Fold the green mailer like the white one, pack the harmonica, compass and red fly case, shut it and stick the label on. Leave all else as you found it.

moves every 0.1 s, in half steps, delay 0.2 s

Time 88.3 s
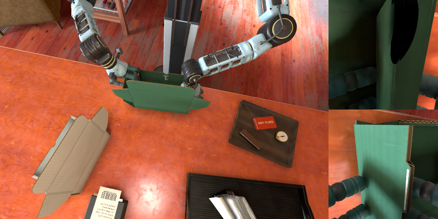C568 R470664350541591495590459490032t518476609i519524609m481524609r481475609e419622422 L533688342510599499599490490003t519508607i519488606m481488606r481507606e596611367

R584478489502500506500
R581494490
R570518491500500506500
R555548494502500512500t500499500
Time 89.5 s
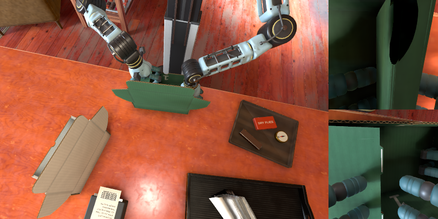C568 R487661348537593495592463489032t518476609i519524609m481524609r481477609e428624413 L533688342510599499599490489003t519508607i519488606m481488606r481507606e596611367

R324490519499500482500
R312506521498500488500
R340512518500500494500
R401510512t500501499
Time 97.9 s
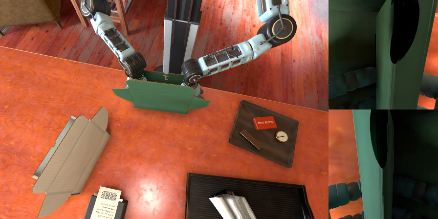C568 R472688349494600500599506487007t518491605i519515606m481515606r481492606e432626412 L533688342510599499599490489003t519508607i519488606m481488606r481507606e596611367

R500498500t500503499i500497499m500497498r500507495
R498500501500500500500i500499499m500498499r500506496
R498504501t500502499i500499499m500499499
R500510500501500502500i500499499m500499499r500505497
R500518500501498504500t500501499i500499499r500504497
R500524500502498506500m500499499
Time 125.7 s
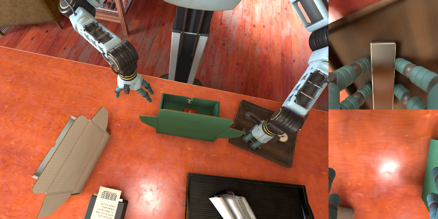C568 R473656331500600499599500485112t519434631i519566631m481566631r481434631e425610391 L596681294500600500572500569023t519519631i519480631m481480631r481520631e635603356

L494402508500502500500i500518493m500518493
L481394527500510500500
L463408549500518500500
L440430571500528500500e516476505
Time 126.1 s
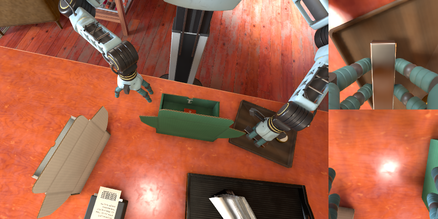C568 R473656331500600499599500485112t519434631i519566631m481566631r481434631e425610391 L596670294500600500573500569022t519519630i519480631m481481631r481520631e637600357

L422450585502534499500e509484501
L407466585502538499500
L396476576502540499500
L386482556502540499500
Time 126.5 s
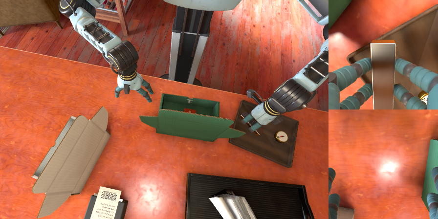C568 R473656331500600500599500485112t519434631i519566631m481566631r481434631e425610391 L583658307500600499584500554022t519519630i519480631m481481631r481520631e641595358

L376488538503540501500
L367494522503540501500
L362498515501540502500
L361498510500540500500e389510446
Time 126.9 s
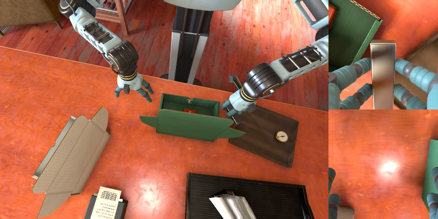C568 R473656331500600499599500485112t519434631i519566631m481566631r481434631e425610391 L566656314500600500593500536022t519519630i519480631m481481631r481520631e634597353

L361496510498540501500e385502452
L363496509498540501500
L364500508499540503500
L371508509501538502500
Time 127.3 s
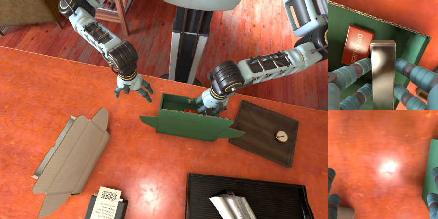C568 R473656331500600499599500485112t519434631i519566631m481566631r481434631e425610391 L539656316501600500600499510022t519519630i519480631m481481631r481520631e611599342

L383520507499534503500
L409544505499528503500
L439572504499520503500
L468602504
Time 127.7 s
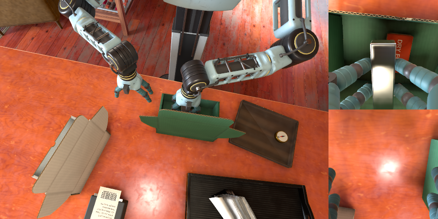C568 R472656331500600499599500485112t519434631i519566631m481566631r481434631e425610391 L521658317501600501600500491022t519519630i519480631m481481631r481520631e596600340

L488618502
L501602502
L504572501
L506540500
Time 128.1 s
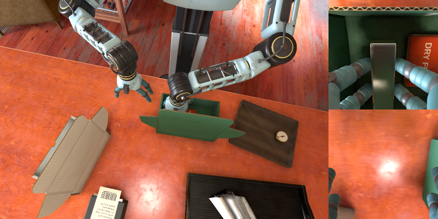C568 R472656331500600499599500485112t519434631i519566631m481566631r481434631e425610391 L514676317500600501599500484022t519519630i519480631m481481631r481520631e585608344

hold
hold
hold
hold
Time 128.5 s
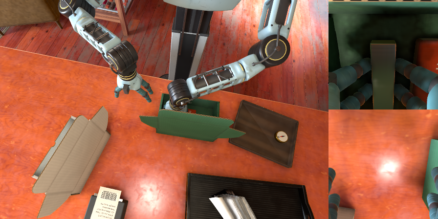C568 R472656331500600499599499485112t519434631i519566631m481566631r481434631e425610391 L515682317500600500599500484022t519519630i519480631m481481631r481520631e584610345

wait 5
L504500505t500495499i500509497m500509497r500491497
L504498507t500501500i500501500m500501500r500501500
L505496509t500502500i500498500m500498500r500502500
L505486509t500504500i500496500m500496500r500504500
L506450506t500510500i500489500m500489500r500510500e512476486
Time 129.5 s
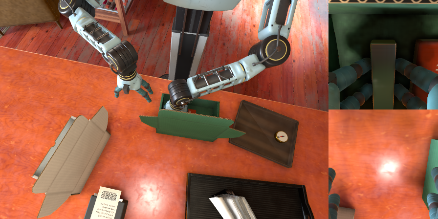C568 R472656331500600499599499485112t519434631i519566631m481566631r481434631e425610391 L515682317500600500599500484025t519521631i519480631m481480631r481521631e585610345

L508408506t500517500i500483500m500483500r500516500
L512380505t500513500i500486500
L523376506m500491500
L542394502499496498500
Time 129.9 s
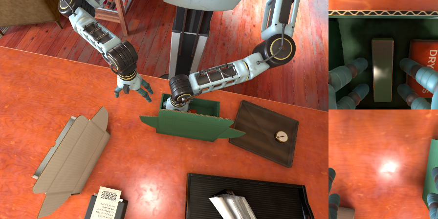C568 R472656331500600499599499485112t519434631i519566631m481566631r481434631e425610391 L515672318499600500599501484050t519534631i519468631m481468631r481532631e589605342

L564420497499492498500
L593452490502488499500
L615478487502486499500
L631496485502482499500e610490518
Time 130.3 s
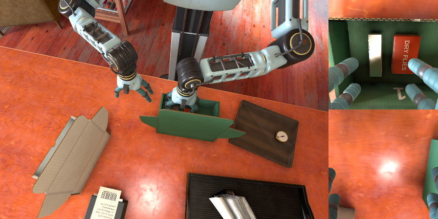C568 R472656331501600499599499485112t519434631i519566631m481566631r481434631e425610391 L522655318500600499599500487059t519538631i519462631m481462631r481538631e599600340

L637504483502482499500
L639506482502482499500
L639506482501482497500
L636508481499482498500
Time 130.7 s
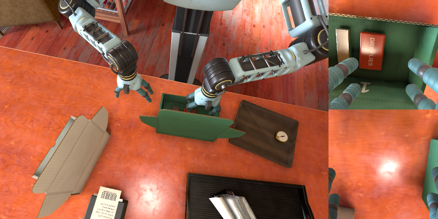C568 R473656331500600499599499485112t519434631i519566631m481566631r481434631e425610391 L544654315499600500600501497059t519538631i519462631m481462631r481538631e618598344

L636508481499482498500
L636506481500480500500
L635506481502480499500
L635506483501482497500
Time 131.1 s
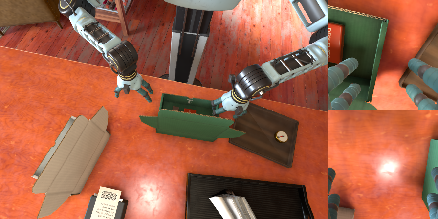C568 R473656331500600499599499485112t519434631i519566631m481566631r481434631e425610391 L564656312499600499600501506059t519538631i519462631m481462631r481538631e631597351

L635506481499482498500
L635506481499482498500
L635506481499482498500e546472548
L635506481499482498500
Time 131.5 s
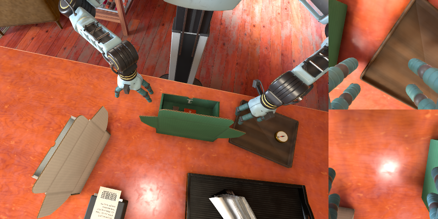C568 R473656331500600499599500485112t519434631i519566631m481566631r481434631e425610391 L590657307499600500598501518059t519538631i519462631m481462631r481538631e645593363

L635506481500482500500
L635506481500482500500
L627506484499482498500
L589504491499488498500
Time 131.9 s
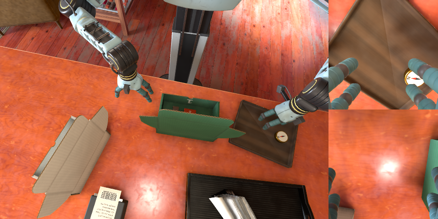C568 R473656331500600499599500485112t519434631i519566631m481566631r481434631e425610391 L613658304499600500596501529059t519538631i519462631m481462631r481538631e652589370

L545500497
L515498500
hold
hold
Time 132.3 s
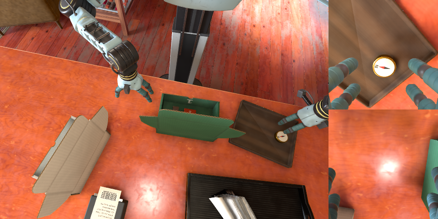C568 R473656331500600499599500485112t519434631i519566631m481566631r481434631e425610391 L627659302499600500594501535059t519538631i519462631m481462631r481538631e653588373

hold
hold
L497498503
L495498504
hold
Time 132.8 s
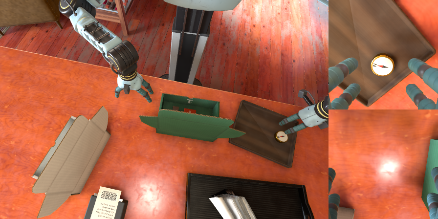C568 R473656331500600499599500485112t519434631i519566631m481566631r481434631e425610391 L628659302500600500594500535059t519538631i519462631m481462631r481538631e653588373

hold
hold
hold
L504530484
L509560468
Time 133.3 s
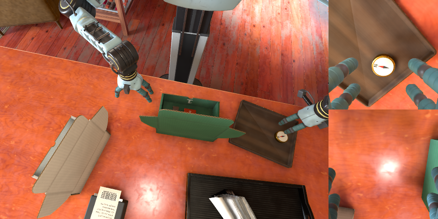C568 R473656331500600499599500485112t519434631i519566631m481566631r481434631e425610391 L627659302500600500594500535059t519538631i519462631m481462631r481538631e653588373

L510588465
L507598475
L505590488
L501574497
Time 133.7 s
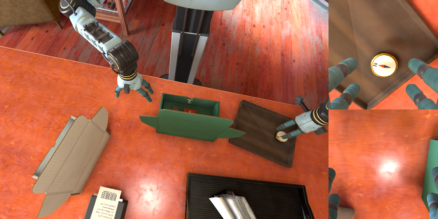C568 R473656331500600499599500485112t519434631i519566631m481566631r481434631e425610391 L628667298499600500594500535059t519538631i519462631m481462631r481538631e650592368

L501546502
L499522503
hold
hold
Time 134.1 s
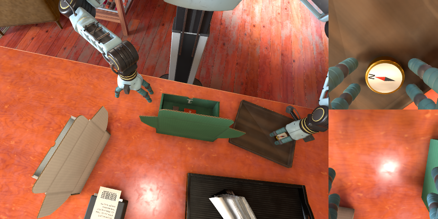C568 R473656331500600499599500485112t519434631i519566631m481566631r481434631e425610391 L629681296499600500594500535059t519538631i519462631m481462631r481538631e646597365

hold
Lt500494500i500506500m500506500r500494500
Lt500488500i500512500m500512500r500488500
Lt500488500i500512500m500512500r500488500
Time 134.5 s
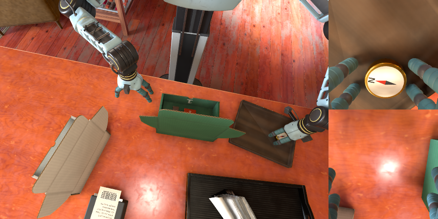C568 R473656331500600499599500485112t519434631i519566631m481566631r481434631e425610391 L629682296500600500594500535059t519537631i519462631m481462631r481538631e646598365

Lt500489500i500512500m500512500r500488500
Lt500498500i500504499m500505499r500495499
Lt500496499i500509498m500510497r500490498
Lt500493497i500512496m500515495r500486496
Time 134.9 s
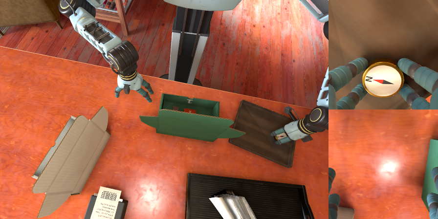C568 R473656331500600499599500485112t519434631i519566631m481566631r481434631e425610391 L629682296500600500594500535034t519524631i519475631m481473632r481527631e646598365

Lt500493498i500511497m500514496r500487496
L499496503i500509497r500487496
L499486503
L499468503
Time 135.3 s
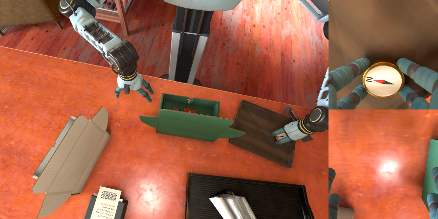C568 R473656331500600499599500485112t519434631i519566631m481566631r481434631e425610391 L629682296500600500594500535031t519524630i519477630m481474631r481526631e646598365

L497432503
L490398507500496500500e520462511
L468392518500486500500t500493498i500511497m500515496r500485496e521460512
L439408532500476500500t500492498i500513496m500517495r500483495e516468510
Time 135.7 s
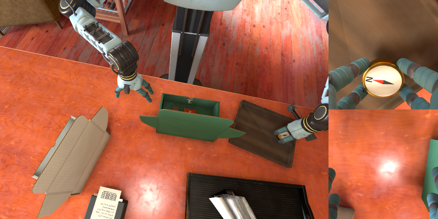C568 R473656331500600500599500485112t519434631i519566631m481566631r481434631e425610391 L628673296500600500593500536031t519524630i519477630m481474631r481526631e648594367

L407434545502464499500t500490497i500515495m500519494r500481494
L385452554502456499500
L372466552502450499500i500514496
L364474546501448502500
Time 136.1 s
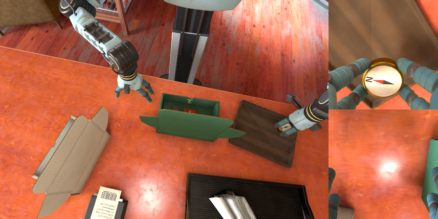C568 R473656331500600500599500485112t519434631i519566631m481566631r481434631e425610391 L615659302500600499586500552029t519523630i519477630m481474631r481526631e651590369

L361482537501448502500
L356488528501448502500
L353494520501448502500e436524436
L352496516501448502500
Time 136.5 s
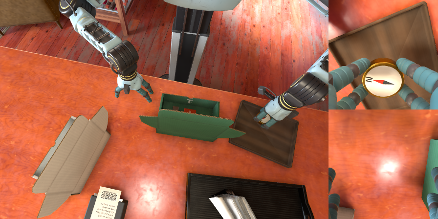C568 R473656331500600499599500485112t519434631i519566631m481566631r481434631e425610391 L595656308500600500569500572029t519523630i519477630m481474631r481526631e648592365

L354498514501448502500
L355500513500448500500
L361506511498450501500
L371516510498454501500
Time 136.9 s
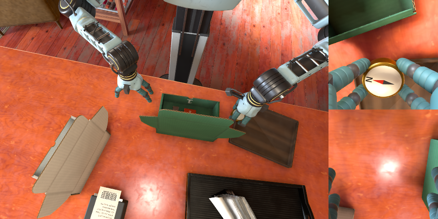C568 R473656331500600499599500485112t519434631i519566631m481566631r481434631e425610391 L571656310500600500544499590029t519523630i519477630m481474631r481526631e636596354

L399542510499464503500
L428570510499474503500e437534486
L462602505e456538499
L484620503e469542508
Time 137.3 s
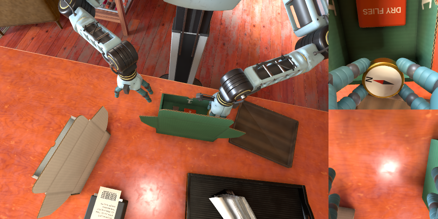C568 R472656331500600499599500485112t519434631i519566631m481566631r481434631e425610391 L548662312500600500518500598029t519523630i519477630m481474631r481526631e617603346

L499606503
L503576503
L505540503498500501500
hold
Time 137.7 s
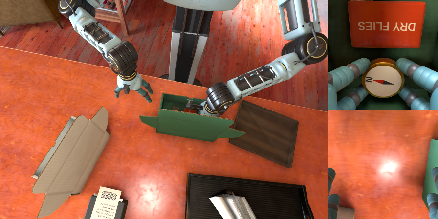C568 R473656331500600499599500485112t519434631i519566631m481566631r481434631e425610391 L546678312500600500516500599029t519523630i519477630m481474631r481526631e613608347

hold
L503500501
hold
hold
hold
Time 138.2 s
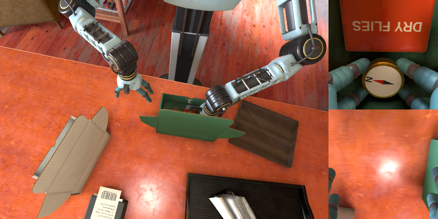C568 R472656331500600499599500485112t519434631i519566631m481566631r481434631e425610391 L546682312500600500516500599029t519523630i519477630m481474631r481526631e612610348

hold
L503498503
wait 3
R517486495491472499500t500506500i500494500m500494500r500506500 L503500503t499494499i501511497m501515496r501485496
R534474489484446496500t500512500i500488500m500488500r500512500 L502498506t500498500i500504499m500505499r500495499
R548464485477428494500i500489500r500512500 L502496508t500501500i500499500m500499500r500501500
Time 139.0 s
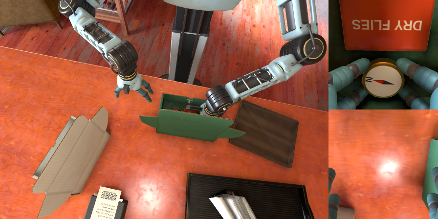C568 R473656331500600499599499486112t519435631i519566631m481566631r481434631e425610391 L547682312500600500516500599029t519523630i519477630m481474631r481526631e613610348

R552462484475422495500t500510499i500489499m500490499r500511499 L503486510t500503500i500497500m500497500r500503500
R552462484473420494500t500510500i500489500m500489500r500511500 L500446508t500504500i500496500m500496500r500504500
R551462482473420494500t500511500i500489500m500489500r500511500 L496402508
R551462482473420494500t500512500i500488500m500488500r500512500 L492372509500502500500t500503500i500496500r500501500
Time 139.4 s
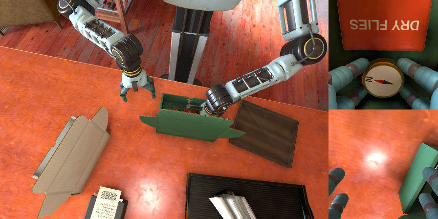C568 R480651328506599488596498527087t519449631i519552631m481553631r481448631e425609389 L547681313500600500516500599035t519525630i519475630m481472631r481529631e614610348

R547464483475424493500t500511500i500489500m500489500r500511500 L491370511500508500500t500503500r500501500
R534474489482446495500t500511500i500489500m500489500r500511500 L497388509497524499500t499503501i500497501m500499500e507454483
Rt500512500i500488500m500488500r500512500 L504416507495542497500e511460488
R506494500t500512500i500488500m500488500r500512500 L516446504491560497500e517466495
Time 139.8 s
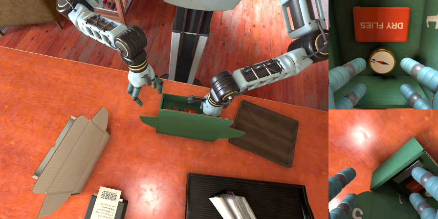C568 R489645324517596478574502567060t519463631i519539631m481540631r481461631e425607388 L546661314500600499518501598042t519529630i519471630m481470631r481530631e616603345

Rt500506500i500489500m500488500r500511500 L523468501489574497500e526476502
R501498502500500500500t500505500i500494500m500494500r500506500 L527480500488582495500e531480507
Rt500502499i500498499m500498499r500502499 L529484499488586495500e534478508
Rt500506498i500493498m500494498r500507498 L529486499488586495500
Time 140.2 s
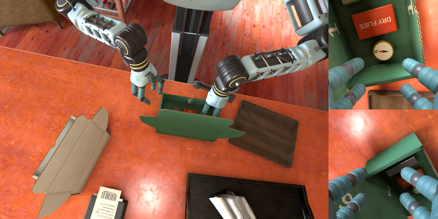C568 R490643324520595477569503572037t519474631i519528631m481528632r481473631e425607388 L547652314500600494546505588045t518531631i519469631m481469631r481531631e619598345

Rt500501500i500498500m500498500r500502500 L529488499488586495500
L529488499486588496500
L529488499486588496500
L531486499486588496500
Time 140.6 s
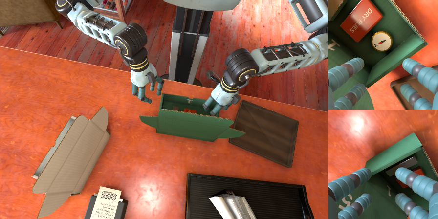C568 R490643324520595477569503572027t519479630i519522630m481523630r481478630e425607388 L552650314498599487583509554045t518531631i519469631m481469631r481531631e626595347

L531486499486586496500
L529488499486586496500
L529488499488586495500
L529488499488588495500
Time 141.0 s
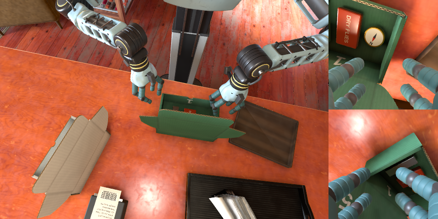C568 R490643324520595477569503572030t519477631i519523631m481523631r481477631e425607388 L557648313492598482599509505045t518531631i519469631m481469631r481531631e633592351

L529486499488588495500
L529486499487588498500
L529488499487588498500e532480528
L529488499487588498500
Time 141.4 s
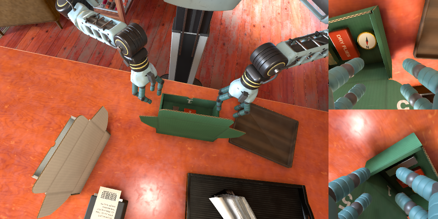C568 R490643324520595477569503572030t519477631i519523631m481523631r481477631e425607388 L562645312483597481586505449045t518531631i519469631m481469631r481531631e641590357

L529488497486582496500
L520490498491558497500
hold
hold
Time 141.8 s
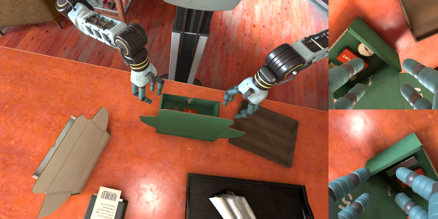C568 R490643324520595477569503572030t519477631i519523631m481523631r481477631e425607388 L567644312476596483556500417045t518531631i519469631m481469631r481531631e645587361

hold
hold
hold
R501490504e499488498 L499490503e499490498
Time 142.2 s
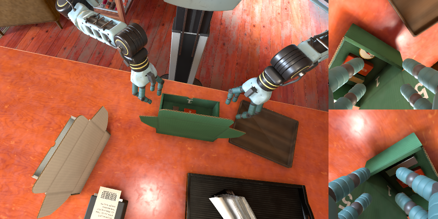C568 R490643324520595477569503572030t519477631i519523631m481523631r481477631e425607388 L568643312475596485544497410045t518531631i519469631m481469631r481531631e646587362

R501474502e499474498 L499474503e499474498
R499456503e501458497 L499454503e500460500
R499440503e501448497 L501440504e500450500
R499436504e501444497 L501436504e500444500
R501440502e501444497 L501440502e499444498
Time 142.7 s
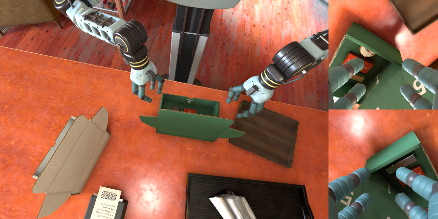C568 R490639324520595477569503572030t519477631i519523631m481523631r481477631e425601388 L568638312475596485544497410045t518531631i519469631m481469631r481531631e646581362

R501444502e501446497 L499444503e499446498
R501446502e501448497 L499446503e499448498
R499452503e502450499 L499452503e499450498
R499464503e501456502 L499464503e497456499
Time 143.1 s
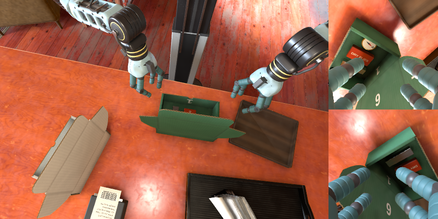C568 R490630324520595477569503572030t519477631i519523631m481523631r481477631e425594387 L568629312475596485544497410045t518531631i519469631m481469631r481531631e646574362

hold
L501492502
hold
hold
